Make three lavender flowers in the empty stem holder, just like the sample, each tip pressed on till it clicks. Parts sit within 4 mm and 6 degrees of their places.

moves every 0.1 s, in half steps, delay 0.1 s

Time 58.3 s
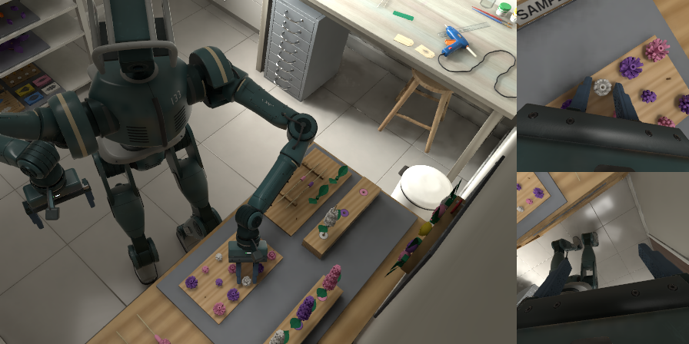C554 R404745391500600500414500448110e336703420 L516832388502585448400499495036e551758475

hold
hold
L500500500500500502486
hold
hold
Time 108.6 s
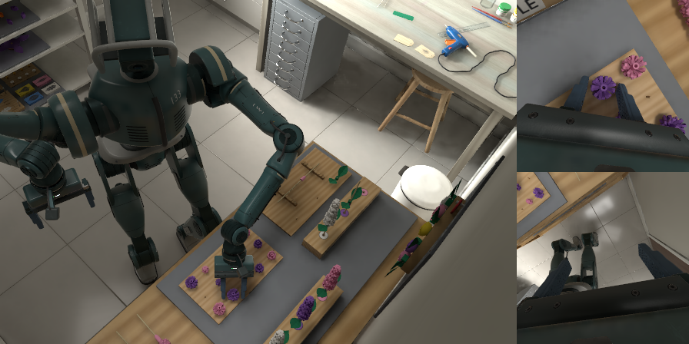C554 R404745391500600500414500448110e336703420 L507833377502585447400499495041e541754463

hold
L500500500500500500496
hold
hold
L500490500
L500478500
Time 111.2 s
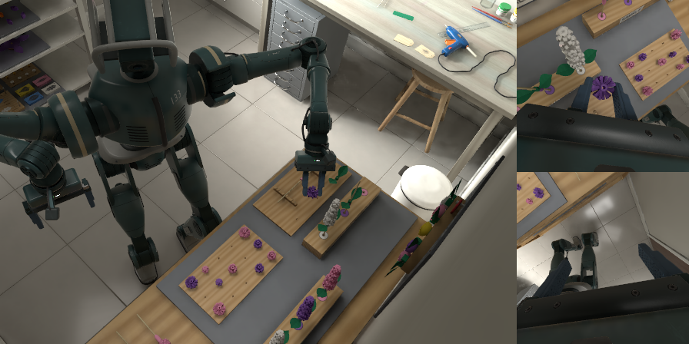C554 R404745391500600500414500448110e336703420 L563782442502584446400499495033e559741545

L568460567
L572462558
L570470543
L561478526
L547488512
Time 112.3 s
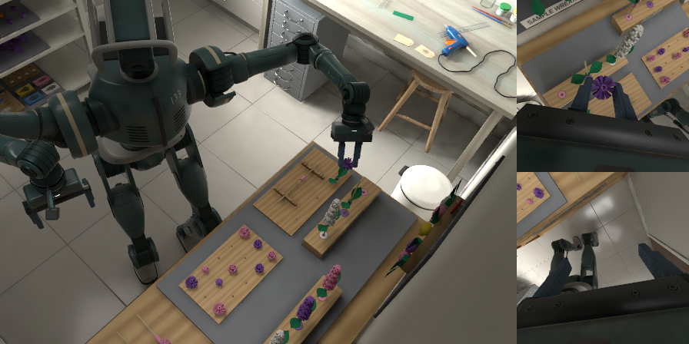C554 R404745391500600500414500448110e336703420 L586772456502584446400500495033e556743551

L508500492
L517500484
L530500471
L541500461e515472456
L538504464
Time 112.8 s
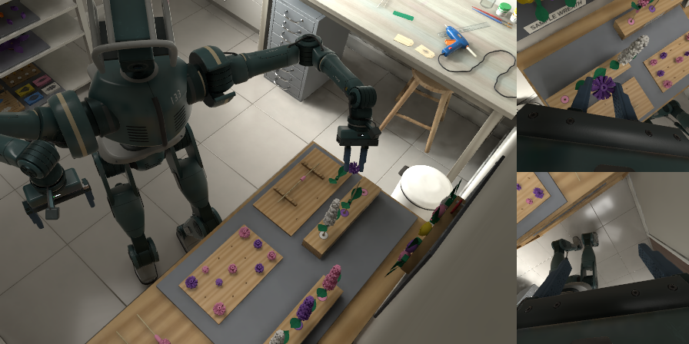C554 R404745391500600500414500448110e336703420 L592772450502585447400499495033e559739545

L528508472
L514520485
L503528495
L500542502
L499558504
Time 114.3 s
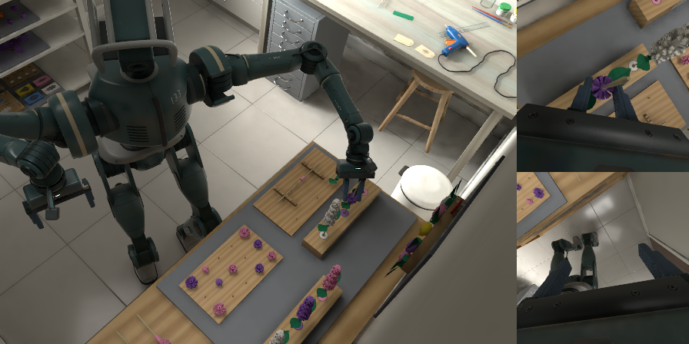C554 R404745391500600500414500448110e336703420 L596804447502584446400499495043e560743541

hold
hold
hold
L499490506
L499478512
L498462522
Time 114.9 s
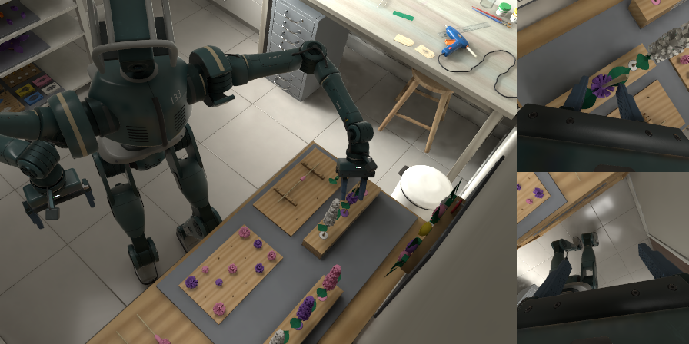C554 R404745391500600500414500448110e336703420 L595802448502584446400499495046e560743542

L495452530
L478458531
L457472524
L433490518
L413500511500498500500
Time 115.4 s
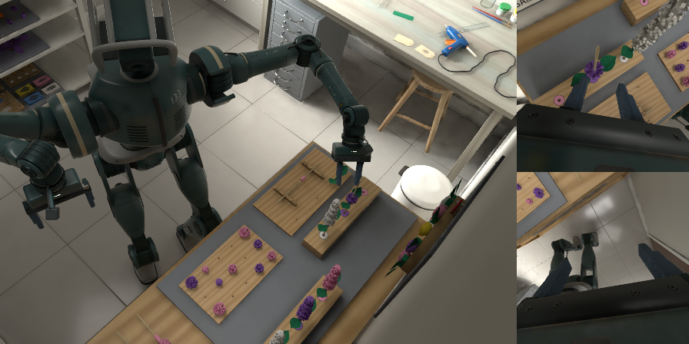C554 R404745391500600500414500448110e336703420 L586793455502584446400500495046e555745553

L403510494
L402516471
L410520450
L414524439
Re500500500 L415524437e528478437
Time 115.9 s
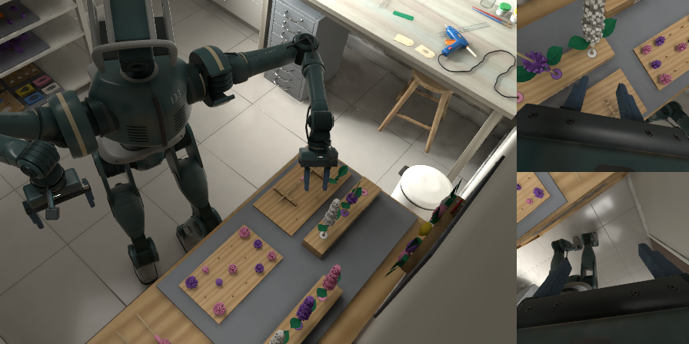C554 R404745391500600500414500448110e336703420 L561797447503584446400500494046e557745550

L414524435e530472425
L415522435
L415524437500500500500
L415522435
L415522435
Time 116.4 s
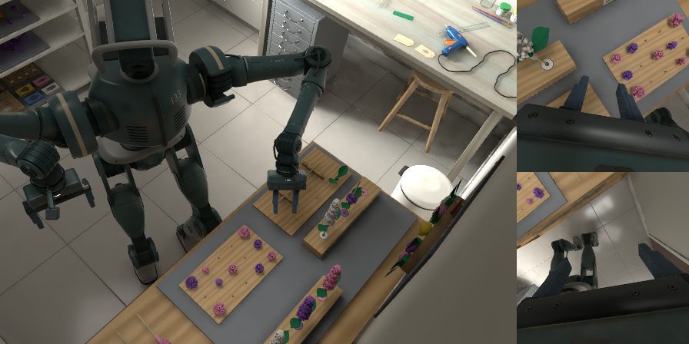C554 R404745391500600500414500448110e336703420 L537804429503585447400500494046e563739525

L414522435e503492385
L413524436e493496383
L415524437e484504386
L415522437e475510388
L415520437498502501500e467516395
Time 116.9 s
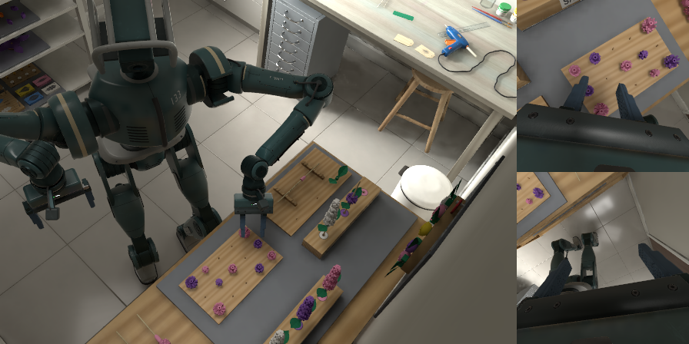C554 R404745391500600500414500448110e336703420 L514810412503585448400500494046e560739493

L413522438e456522396
L413524438e449524400
L415522437500500500500e443522407
L415522437e438522412
L418522442e433522423
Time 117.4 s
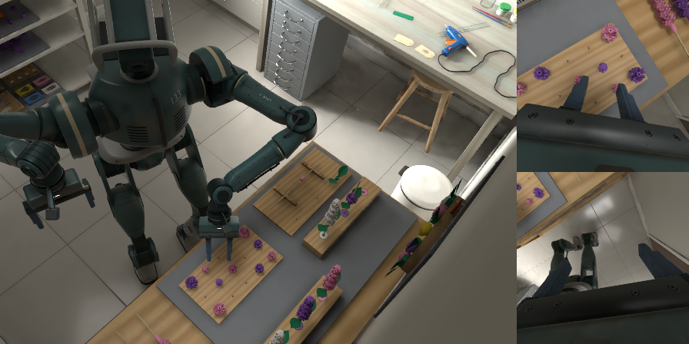C554 R404745391500600500414500448110e336703420 L493816397502585447400500495046e549744471

L427520448
L441516458
L460510471
L476506481
L490502491
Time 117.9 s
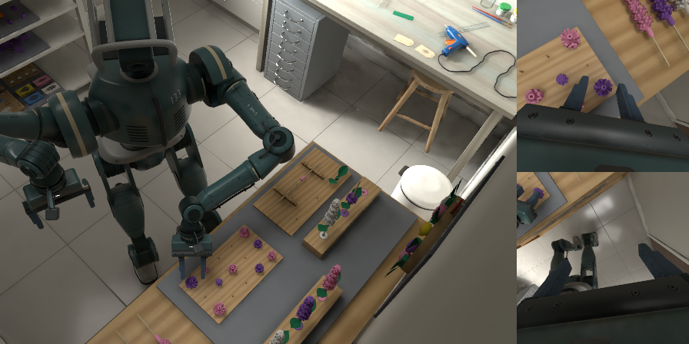C554 R404745391500600500414500448110e336702420 L476821385503585447400500495046e532750455

hold
hold
hold
L500500500502500500500
L500506500
L500516500
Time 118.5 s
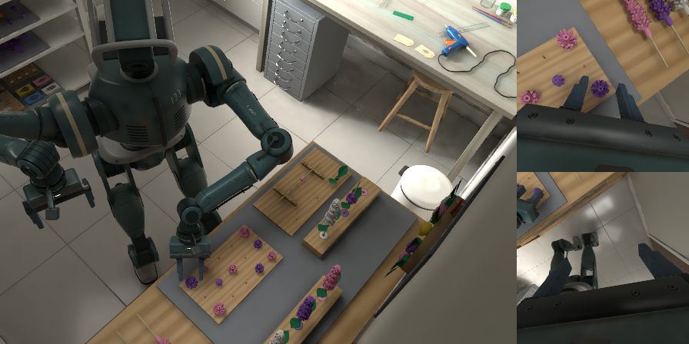C554 R404745391500600500414500448110e336702420 L476821385502585448400500495046e531750454

L500532502
L500548502
L501548502e494522499
L500538502
L500522500
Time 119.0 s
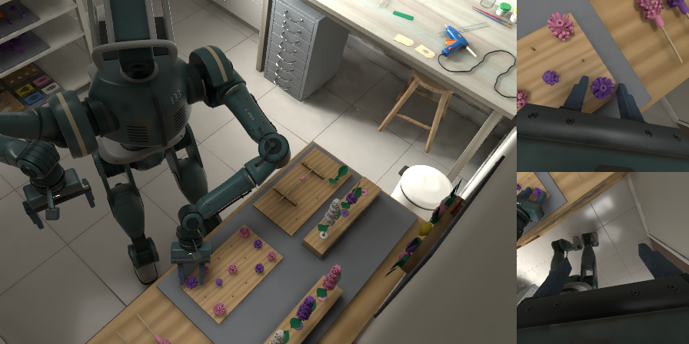C554 R404745391500600500414500448110e336703420 L476832385502585448400500495046e530756454

hold
L500502500
L500500500502500500485
hold
hold
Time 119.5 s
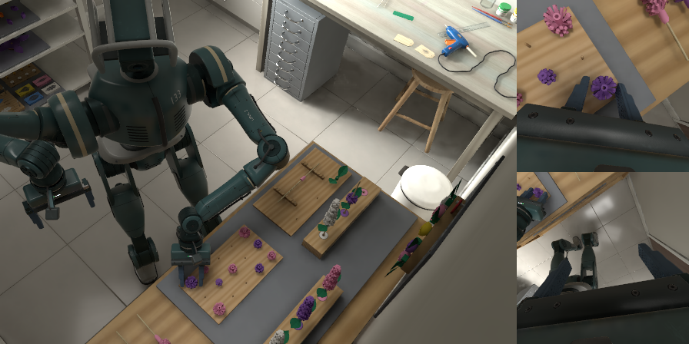C554 R404745391500600500414500448110e336703420 L476833385502586448400500495035e530757454

hold
hold
L500500500500500500497
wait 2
L500490500
L500476502
L505456503
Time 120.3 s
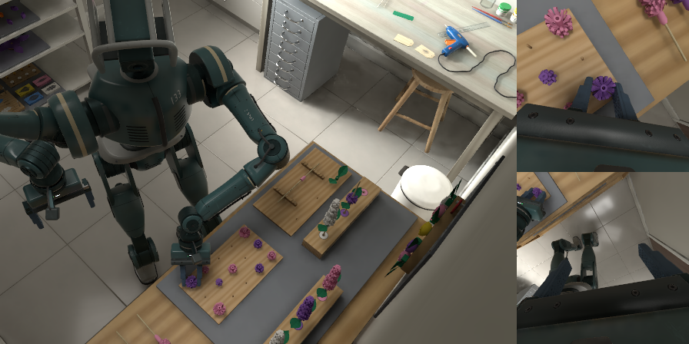C554 R404745391500600500414500448110e336703420 L476831385502586448400500495033e530756454

L515440508
L533440523
L554448539e553458542
Re500500500 L572456549e563458560
L579460553e566466573
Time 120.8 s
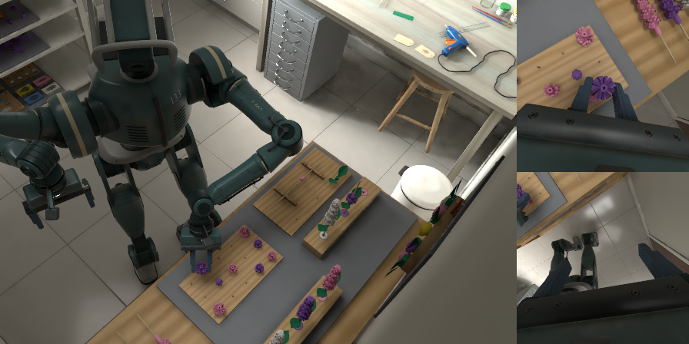C554 R404745391500600500414500448110e336703420 L487816393502585448400500495033e542745463

L583462556500500500500e567468585
L584462559e561470592
L584462559e550472593
L584464559e546474603
L584464559e535478604
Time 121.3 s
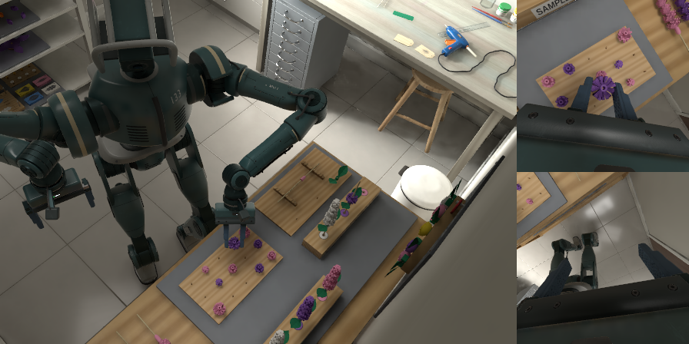C554 R404745391500600500414500448110e336703420 L510805409502585448400499495033e558737489

L584462559
L584462559
L584462559
L585462557
L584462559
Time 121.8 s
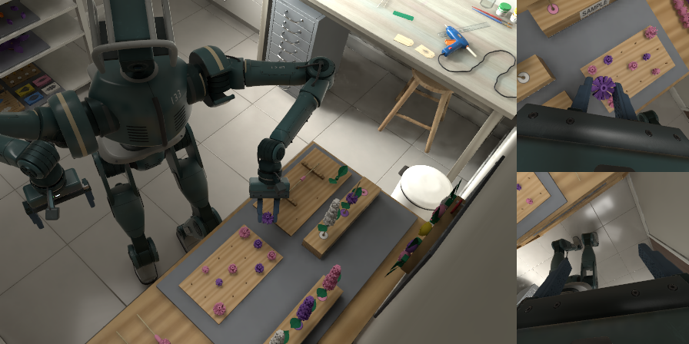C554 R404745391500600500414500448110e336703420 L532794424501585447400499495033e563736520

L584462561
L582462560
L582462558
L582462558
L584462561
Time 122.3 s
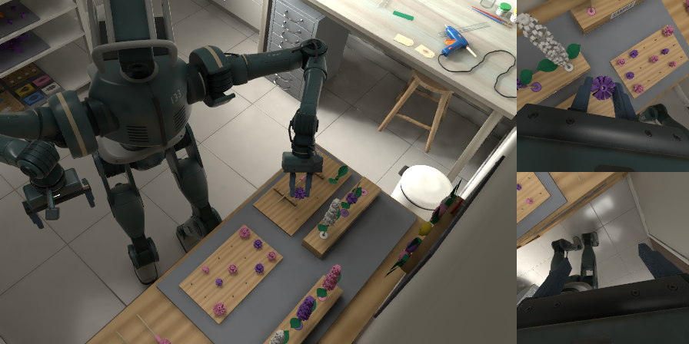C554 R404745391500600500414500448110e336703420 L555784440501585447400499495033e559741543

L584460559
L586462553
L585466547
L578472534
L567480521
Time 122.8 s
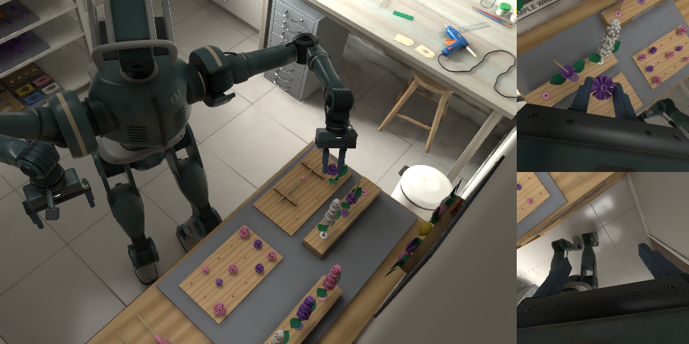C554 R404745391500600500414500448110e336703420 L578774453502585447400499495033e556744552

L548488512
L530492505
L514496502
hold
hold
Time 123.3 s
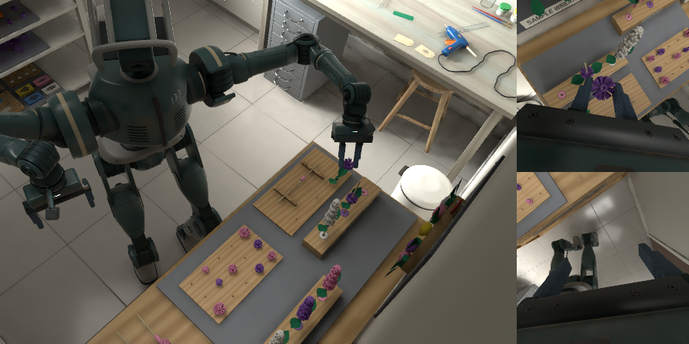C554 R404745391500600500414500448110e336703420 L586772455502585447400499495033e556743551

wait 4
L500502498
hold
L500500500
hold
L503500497
L511500490
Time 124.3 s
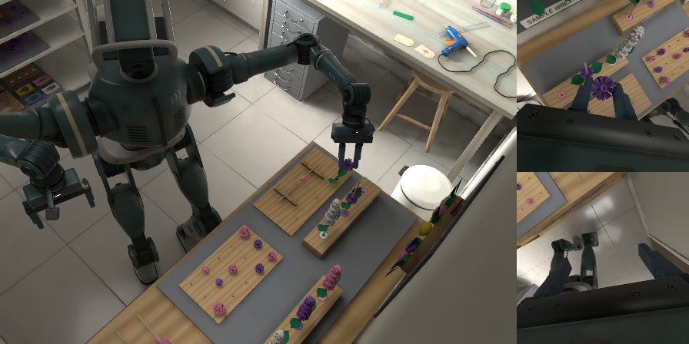C554 R404745391500600500414500448110e336703420 L586772455502585447400499495033e557743550

L521500481
L533500469
L538500466
L533502467
L524508477
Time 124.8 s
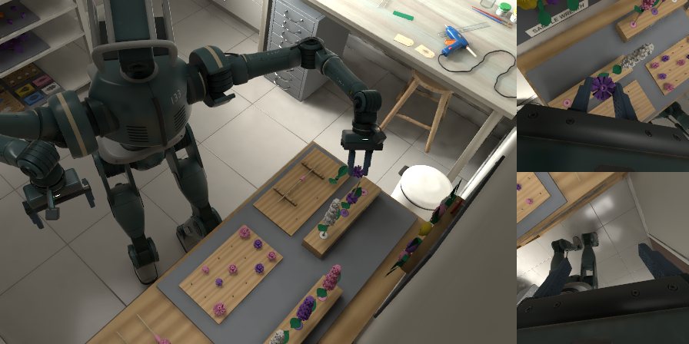C554 R404745391500600500414500448110e336703420 L594773447502585447400499495033e560740541

L513516491
L504526499
L500536500
L500550500
L500566502
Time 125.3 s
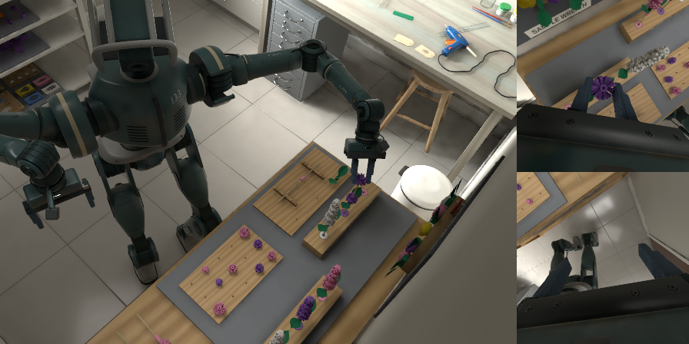C554 R404745391500600500414500448110e336703420 L596781446502585447400500495033e560741540

L499572504
L499566504
L500550502
L500534500
L500520500
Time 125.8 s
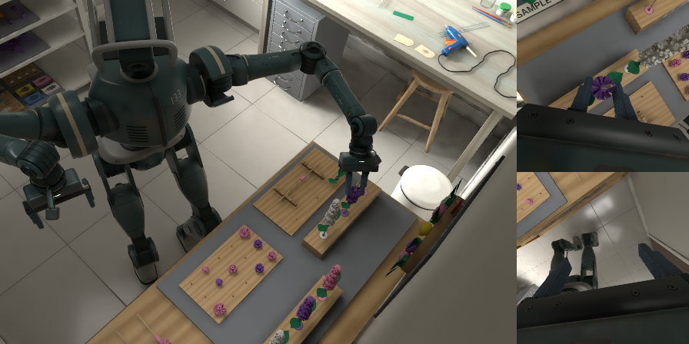C554 R404745391500600500414500448110e336703420 L596796447502585447400499495033e560744542

hold
L500500500500500500513
hold
hold
L500500500
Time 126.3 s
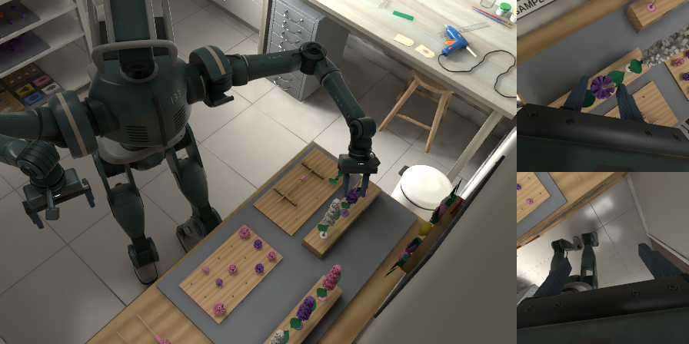C554 R404745391500600500414500448110e336703420 L596797447502585447400500495046e560744541

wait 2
L500492506
L499482512
L499464520
L495454528
L482458529
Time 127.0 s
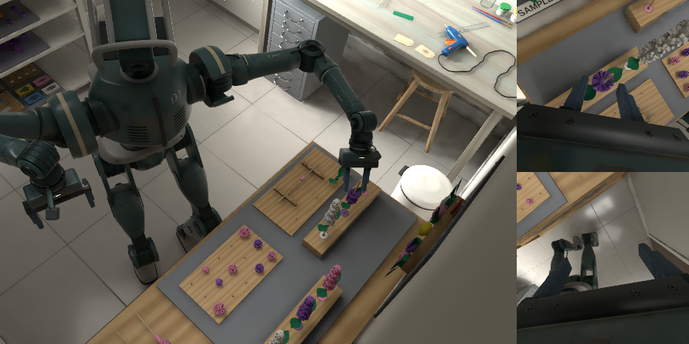C554 R404745391500600500414500448110e336703420 L595790451502585447400500495046e559744545

L464470526502500500490
L441484520
L420500513
L409514500500500500500
L409526483
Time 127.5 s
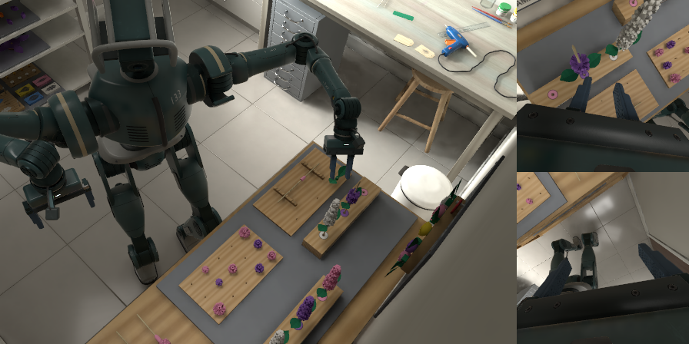C554 R404745391500600500414500448110e336703420 L578788455503585448400500495036e554745555

L416538464500500500500
L422546449
L426548444
Re500500500 L428548444e525492444
L428548444e525490434
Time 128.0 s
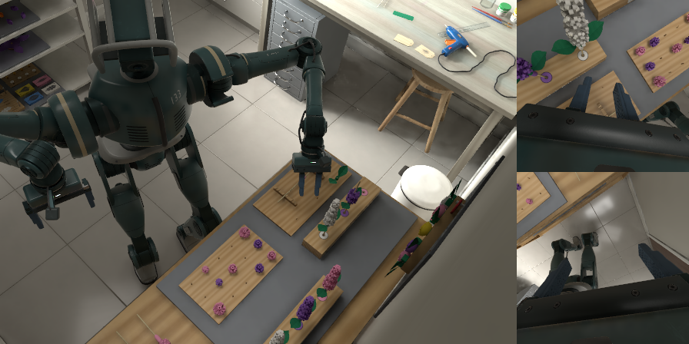C554 R404745391500600500414500448110e336703420 L556800443502585448400500495036e559745545

L428546444
L428550444
L428548444
L428548444
L429546447498500501500e506514411
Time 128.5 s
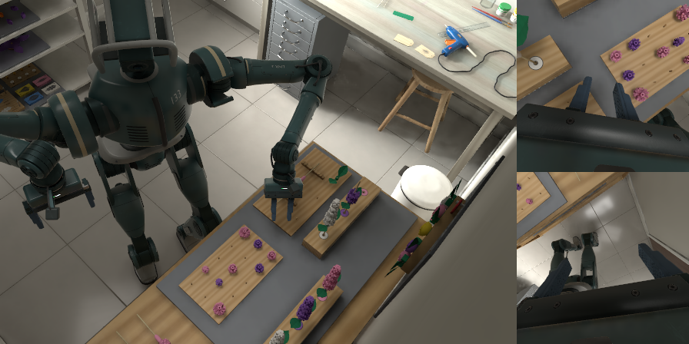C554 R404745391500600500414500448110e336703420 L536813428502586448400500495036e564746522

L440540454e500514419
L450530462
L465522475
L479512484
L491506494
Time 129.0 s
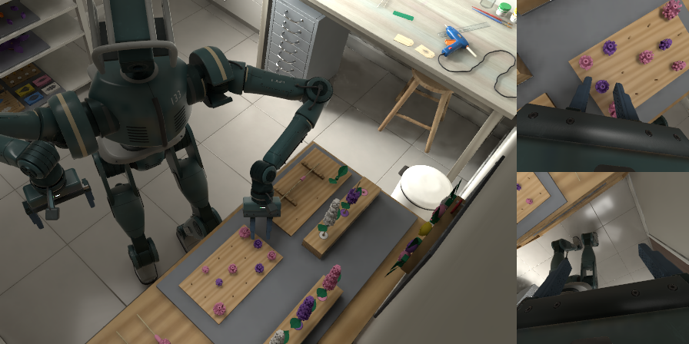C554 R404745391500600500414500448110e336703420 L524820419502585448400499495036e563749507

hold
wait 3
L500498500
L502498500
hold
hold
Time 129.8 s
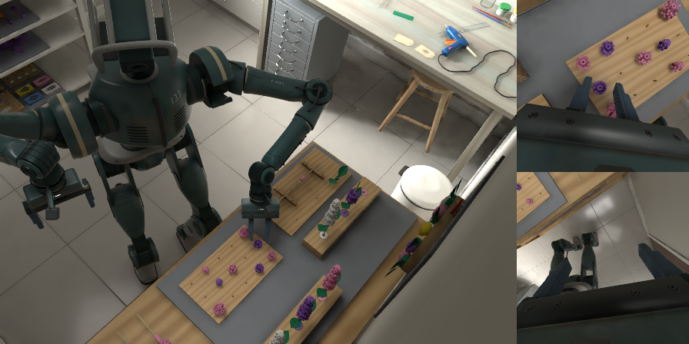C554 R404745391500600500414500448110e336703420 L524821419502585448400499495036e563750506

hold
L500512500
L500526500
L500540500
L502550500
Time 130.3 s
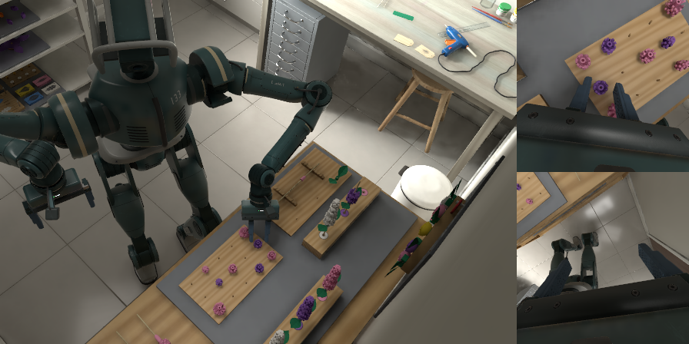C554 R404745391500600500414500448110e336703420 L524826419502585448400499495036e563753505

L500544500
L500532500e498510493
L498516500
hold
hold
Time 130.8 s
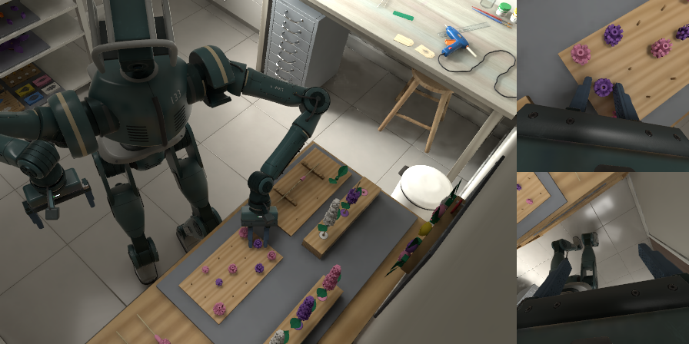C554 R404745391500600500414500448110e336703420 L524833419502585448400499495036e562756503

L502498500500500500486
hold
L500500500
L500500500500500500496
hold
hold
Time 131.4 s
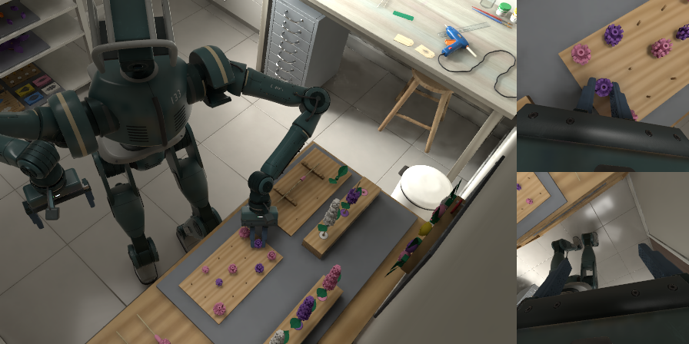C554 R404745391500600500414500448110e336703420 L524833419502585448400499495024e562756504

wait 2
L500490500
L500478500
L503458503
L509442506
L524432519
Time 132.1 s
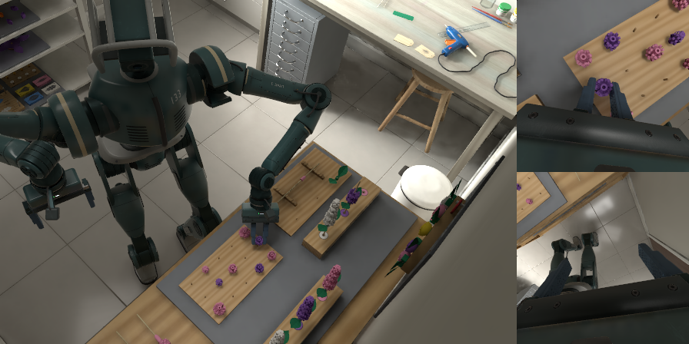C554 R404745391500600500414500448110e336703420 L525824420502585447400499495024e563752507

L543430532
L559432542e504462580
L566436548
L566440550
L568440548
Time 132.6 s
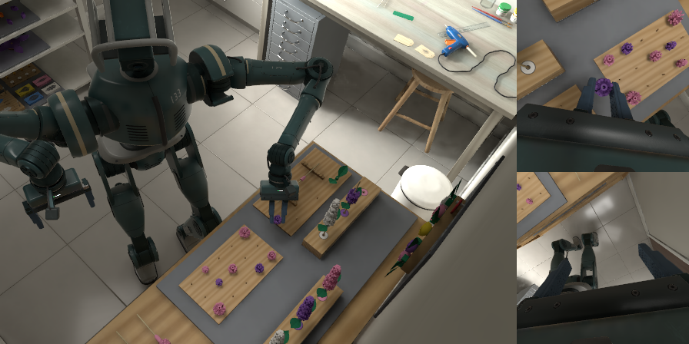C554 R404745391500600500414500448110e336702420 L540806431502585447400499495024e563743528

L570438549
L568438548
L568438548
L568438548
L568438548
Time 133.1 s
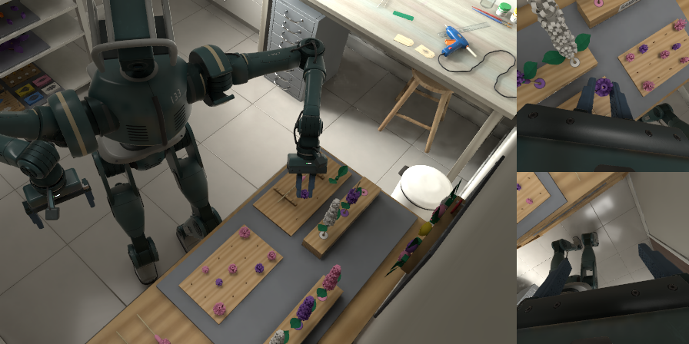C554 R404745391500600500414500448110e336702420 L559789444502585447400499495024e558743547

L568440548
L571444545
L575450538
L571464529
L562474518500500500500
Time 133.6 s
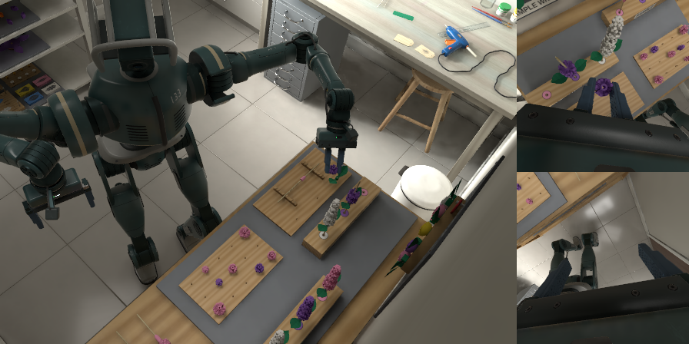C554 R404745391500600500414500448110e336702420 L579775454502585447400499495024e555744553

L543484509
L528492505
L514498502
hold
hold
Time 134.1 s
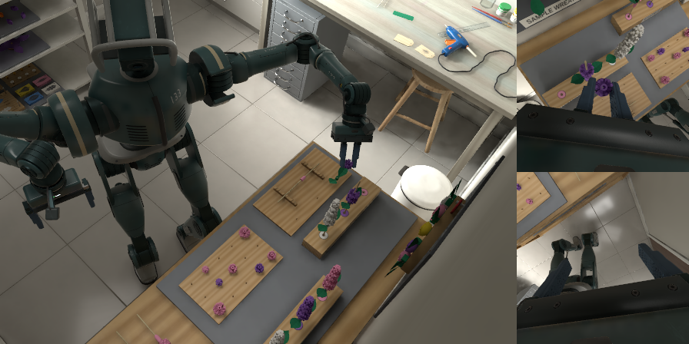C554 R404745391500600500414500448110e336702420 L586772456502585447400499495024e556743551

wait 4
L499502498
hold
L500500500
hold
hold
L508500494
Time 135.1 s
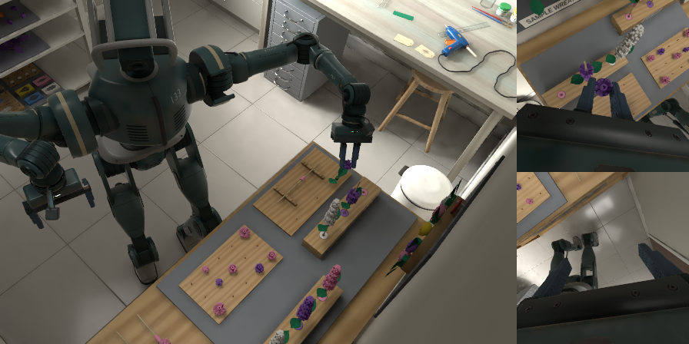C554 R404745391500600500414500448110e336702420 L586773455502585447400499495024e556743551

L516500486
L528500472
L539500462
L538502464
L530506473
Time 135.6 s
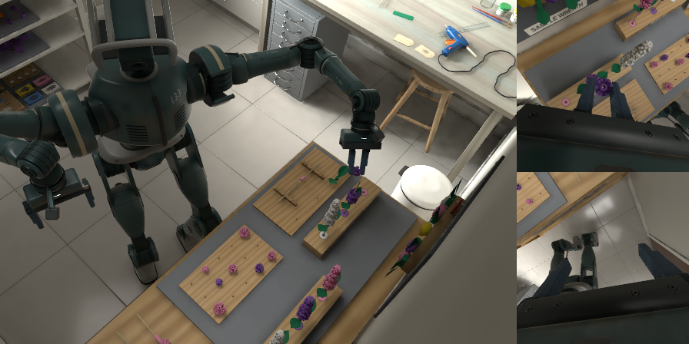C554 R404745391500600500414500448110e336702420 L594773448502585447400499495024e560741542

L518514486e504492484
L507524498
L500536500
L500550502
L500558502
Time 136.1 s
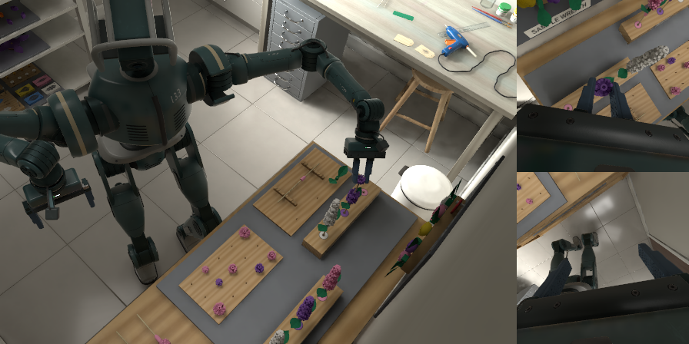C554 R404745391500600500414500448110e336702420 L596781446502585447400499495024e560741541

L500558502
L500546502
L500530502
L500514500
L500504500500500500512
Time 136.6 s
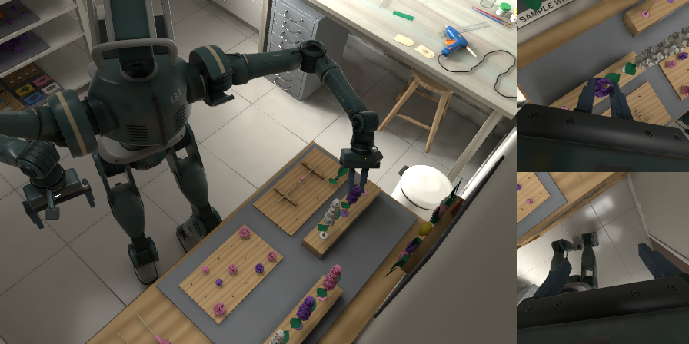C554 R404745391500600500414500448110e336702420 L596791447502585447400499495024e560743542

hold
hold
hold
hold
hold
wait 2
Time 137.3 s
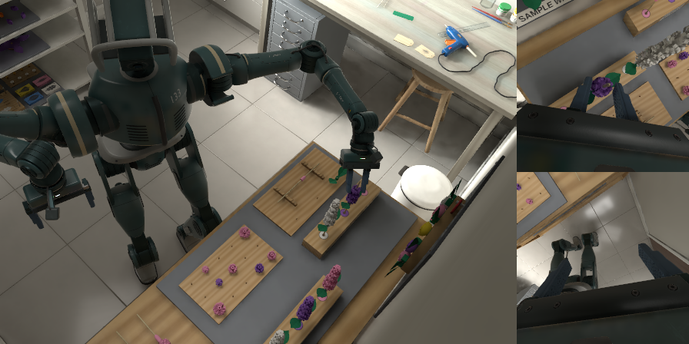C554 R404745391500600500414500448110e336702420 L596791447502585447400499495036e560743542

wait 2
L499490504
L499480512
L498464522
L495452530
L480458528
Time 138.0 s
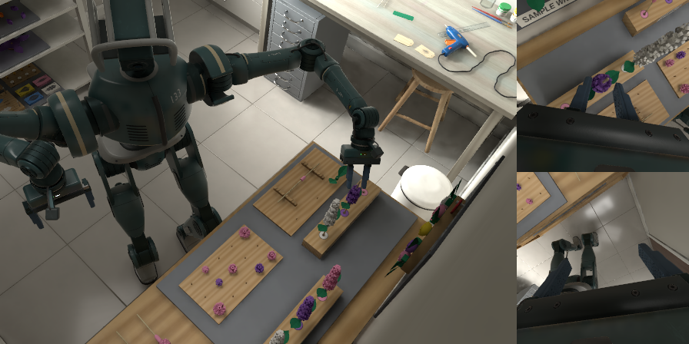C554 R404745391500600500414500448110e336702420 L595786450502585447400499495036e559743546

L463472526
L437488519
L418500512
L413516492e491514520
L417528470502500500500e501508496
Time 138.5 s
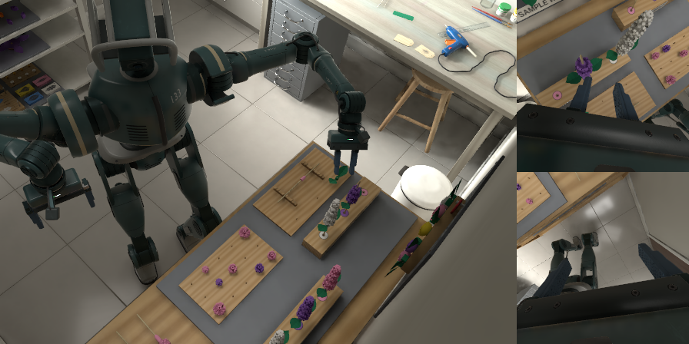C554 R404745391500600500414500448110e336703420 L580781455502584447400499495036e555745554

L428540449e515498473
L437546432500500500500e521490452
Re498502500 L438550426e526486439
L440548427
L440546427
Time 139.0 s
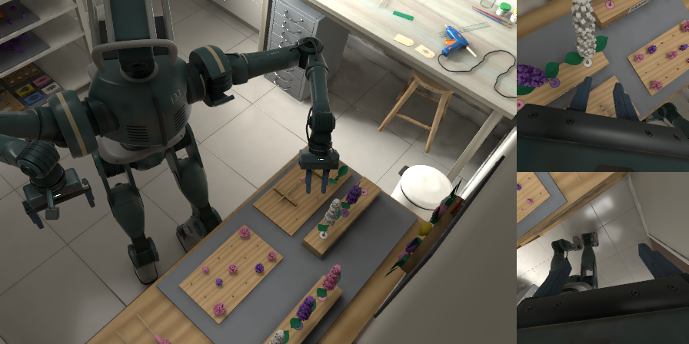C554 R404745391500600500414500448110e336703420 L560793440502585447400499495036e560743541

L440550427
L440548427
L440548427498500500500
L440548429e505504406
L440548429e498508402
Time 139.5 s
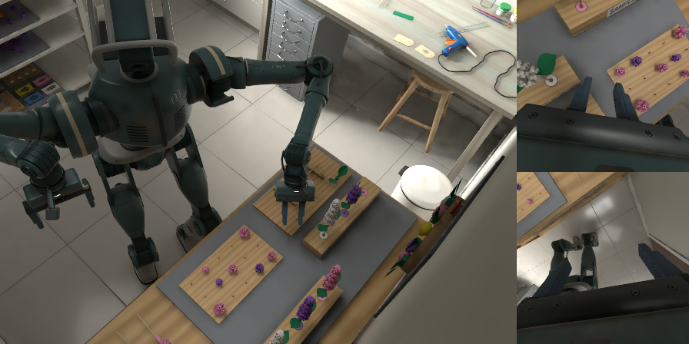C554 R404745391500600500414500448110e336702420 L544806420502585447400499495036e564743516

L440548427e492516401
L441546431e486520408
L447538439
L459534452
L472520466
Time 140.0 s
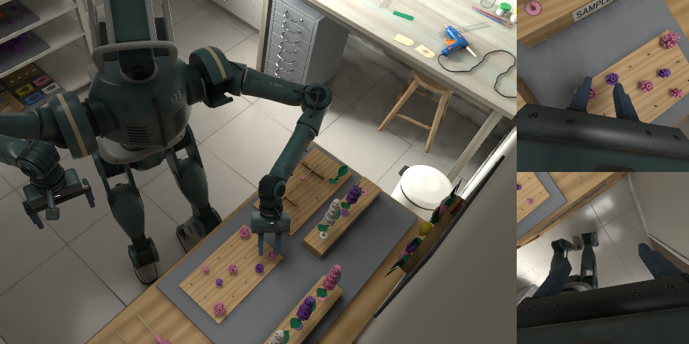C554 R404745391500600500414500448110e336703420 L529818402502585448400500495036e560748492

L484512481
L492506492
hold
hold
hold
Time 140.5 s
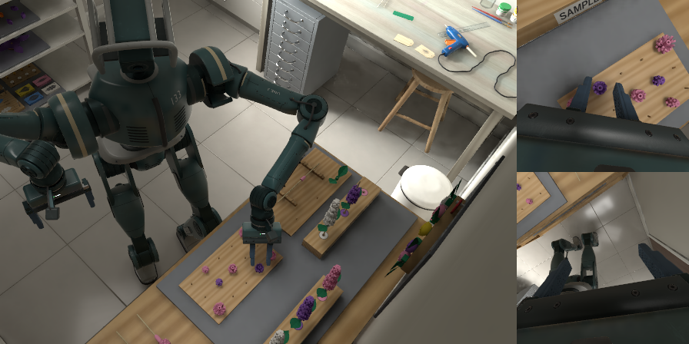C554 R404745391500600500414500448110e336703420 L525821398502585447400500495036e558750488

hold
hold
L502498500
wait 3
L502512500
L502526500500500502500
